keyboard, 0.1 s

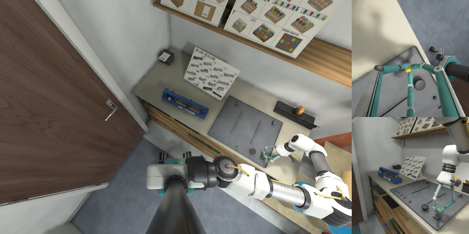R 663 1044 80, -14 97 -21, -99 -13 7, 9, tips 0 -12 199, 6 4 198, -11 7 199. Base. Camera 1100, -1 93 36, 100 1 0

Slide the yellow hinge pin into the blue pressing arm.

> a5 r1 w5 x9
